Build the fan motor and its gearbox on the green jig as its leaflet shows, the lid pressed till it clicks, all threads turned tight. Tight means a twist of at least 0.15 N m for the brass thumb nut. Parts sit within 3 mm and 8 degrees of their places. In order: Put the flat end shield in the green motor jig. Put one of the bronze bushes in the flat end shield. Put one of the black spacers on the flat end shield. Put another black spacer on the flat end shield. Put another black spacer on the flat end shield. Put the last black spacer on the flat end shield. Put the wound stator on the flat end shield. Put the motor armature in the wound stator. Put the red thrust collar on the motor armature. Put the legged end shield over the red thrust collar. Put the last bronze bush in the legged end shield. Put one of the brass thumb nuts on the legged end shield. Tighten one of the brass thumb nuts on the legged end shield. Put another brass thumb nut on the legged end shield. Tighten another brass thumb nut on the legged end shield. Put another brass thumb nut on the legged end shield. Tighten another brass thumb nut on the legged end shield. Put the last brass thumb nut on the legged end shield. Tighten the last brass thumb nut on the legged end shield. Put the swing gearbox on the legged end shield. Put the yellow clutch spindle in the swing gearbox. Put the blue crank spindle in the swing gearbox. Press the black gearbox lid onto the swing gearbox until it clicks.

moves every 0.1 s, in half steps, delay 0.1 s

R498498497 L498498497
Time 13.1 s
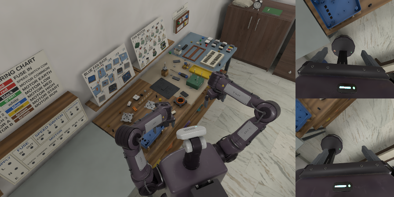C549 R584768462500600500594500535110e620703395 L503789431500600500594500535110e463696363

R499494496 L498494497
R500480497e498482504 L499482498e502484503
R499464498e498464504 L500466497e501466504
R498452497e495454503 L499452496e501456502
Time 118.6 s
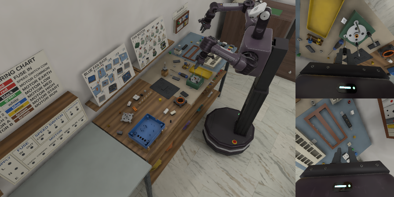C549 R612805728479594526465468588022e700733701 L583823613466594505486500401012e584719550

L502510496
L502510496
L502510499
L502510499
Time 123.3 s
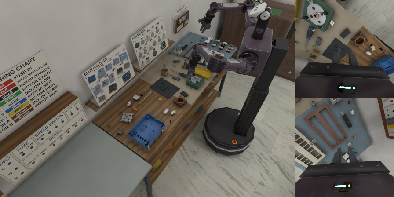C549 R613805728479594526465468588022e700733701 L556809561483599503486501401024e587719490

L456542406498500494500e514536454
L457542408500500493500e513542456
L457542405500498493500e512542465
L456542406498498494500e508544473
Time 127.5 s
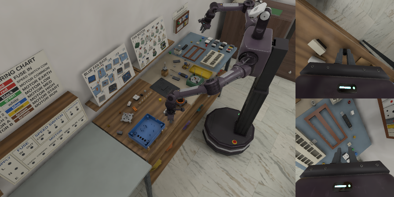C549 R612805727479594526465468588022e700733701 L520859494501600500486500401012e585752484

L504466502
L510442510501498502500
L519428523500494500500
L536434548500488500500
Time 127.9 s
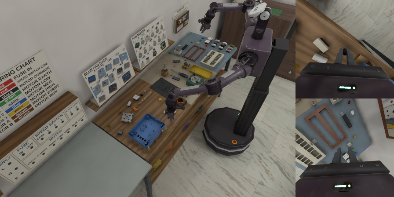C549 R612805727479594526465468588022e700733701 L521850496500600500488500401012e588747479

L551448572500482500500
L558462582499472498500
L556472583500466497500e502488496
L557478580502464499500
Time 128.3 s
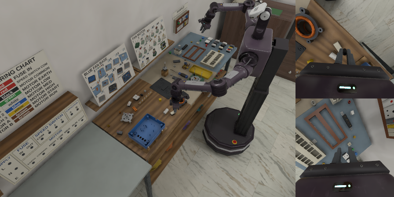C549 R613805727479594526465467588022e700733701 L531840509499600500501500400012e591745475

L554476577500462500500
L554476577500462500500
L554478577502464499500
L554478577502462499500e482482523
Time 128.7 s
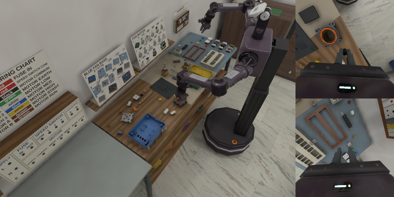C549 R612805727479594526465468588022e700733701 L544835528499600500532500405012e591743476

L553476575500462497500e475468535
L553476575499462498500e473470539
L554478577500462500500e475472540
L553476575500462500500e474472546
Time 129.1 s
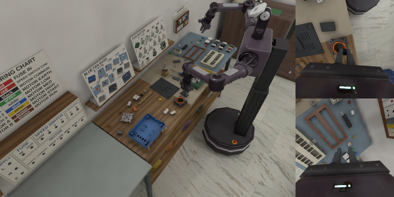C549 R612805727479594526465468588022e700733701 L556830545500600499558499418012e586737483

L553476575502462499500e474470553
L553476575502462499500e474470557
L553478575500462500500e475472562
L553478575502462499500e479468571
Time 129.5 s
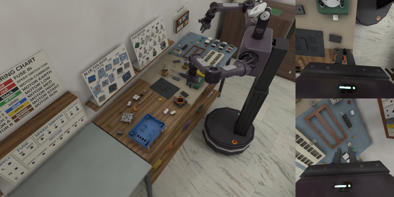C549 R612805727479594526465468588022e700733701 L566825559500600500576500435012e582732492

L553476575502462499500e482472572
L553476575502462499500e486470574
L553476575500464500500e490470579
L556474578500466500500e492478582
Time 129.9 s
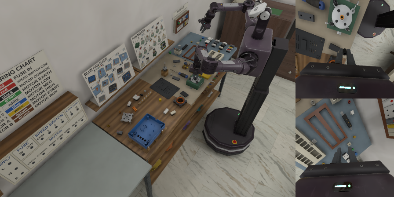C549 R612805728479594526465468588022e700733701 L579820578500600500593500463012e578723512

L558476579502468499500e495490582
L554476577502474499500e503480584
L549480568502482499500e511472578
L539496551e509488565
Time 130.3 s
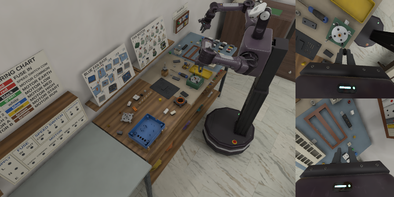C549 R612805728479594526465468588022e700733701 L592815596500600500599500483012e579718529

L527516535500496500500
L513522515
L504522502
hold
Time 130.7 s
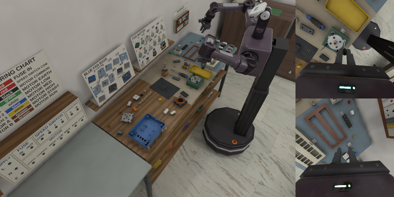C549 R613805728479594526465468588022e700733701 L597818603500600500599500487012e579720536

L502502496
hold
hold
hold
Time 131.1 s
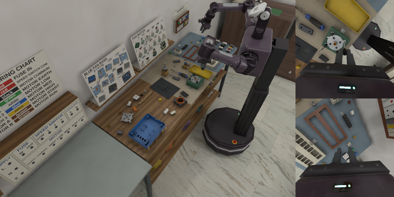C549 R613805728479594526465468588022e700733701 L597819602500600500599500486012e579721536

hold
L499500496
L498500494
hold
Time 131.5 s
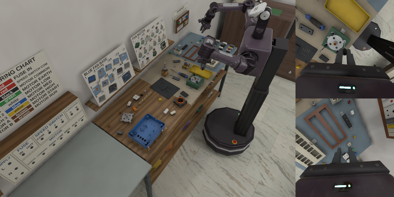C549 R612805728479594526465468588022e700733701 L596819602500600500599500486012e579721536

hold
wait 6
L502502499
L500506497
L502508496
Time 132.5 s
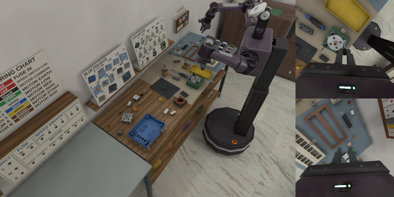C549 R613805728479594526465468588022e700733701 L596820602500600500599500486012e579721536

L502510496
L502512496
L502510496
L502510496
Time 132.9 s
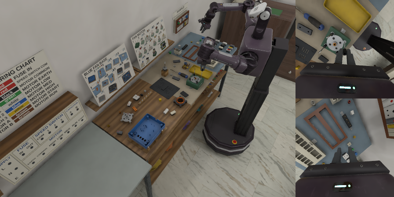C549 R612805728479594526465468588022e700733701 L596822602500600500599500486012e579722536

L500510497
L502508499
L502508499
L500508497
